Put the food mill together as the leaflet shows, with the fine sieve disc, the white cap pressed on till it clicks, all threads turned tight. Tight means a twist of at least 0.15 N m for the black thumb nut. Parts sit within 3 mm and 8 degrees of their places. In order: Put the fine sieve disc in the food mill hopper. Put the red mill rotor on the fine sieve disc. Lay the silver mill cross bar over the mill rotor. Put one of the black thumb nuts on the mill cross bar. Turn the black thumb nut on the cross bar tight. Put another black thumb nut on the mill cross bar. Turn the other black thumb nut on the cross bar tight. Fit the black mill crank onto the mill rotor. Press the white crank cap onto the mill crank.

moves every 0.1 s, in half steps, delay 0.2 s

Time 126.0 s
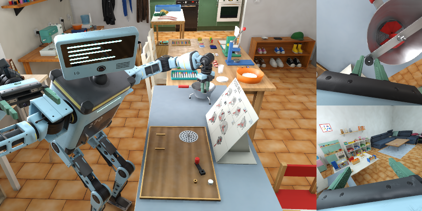C531 R418585388575516436436491423110e337634391 L576680591501600499574500567030e509645626

hold
L500500500500502500488
hold
hold
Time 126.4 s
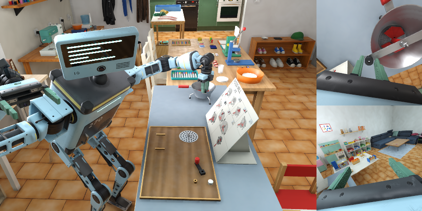C531 R417585388575516436436491423110e337634391 L576680591501600499571500570027e509645626

hold
L500500500500506500494
L500500500500544500500
L500500500502584501500
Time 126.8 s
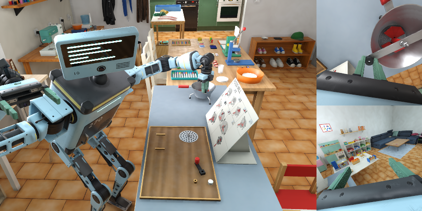C531 R417585388575516436436491423110e337634391 L576680591501600499572500569023e509645626

L499500502502600501500
L500500500500602500500
L500500500500604500500
L500500500500604500500
